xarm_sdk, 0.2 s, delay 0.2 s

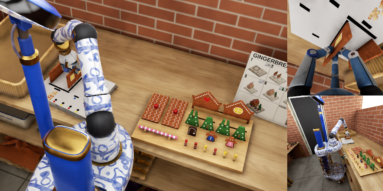R 487 363 914, 20 -8 -98, 13 99 -5, 4, tips 0 -14 147, 4 5 146, -9 5 145. Base. Camera -738 -435 2216, 66 22 -72, 35 -94 3
arm.set_servo_cartesian([486.9, 362.6, 913.8, -176.8, 12.2, 173.1])
arm.set_gripper_position(25)
arm.move_thumb(0.0, -14.0, 146.6)
arm.move_index(4.2, 4.5, 145.8)
arm.move_middle(-8.9, 4.9, 144.6)
base.move(0.0, 0.0, 0.0)

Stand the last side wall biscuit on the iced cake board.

arm.set_servo_cartesian([484.4, 360.7, 906.4, -177.3, 12.4, 172.5])
arm.set_gripper_position(0)
arm.move_thumb(1.0, 0.3, 138.8)
arm.move_index(-1.9, -8.0, 139.7)
arm.move_middle(-5.8, -0.6, 141.8)
